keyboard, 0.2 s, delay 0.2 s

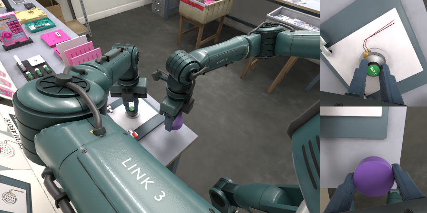R 61 460 332, 0 100 -1, 54 0 84, 58. L -82 481 400, 0 100 0, 100 0 0, 20. Base. Camera 1328, 3 76 65, 100 -4 0

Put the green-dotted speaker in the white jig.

R> x10 L> f4 x20
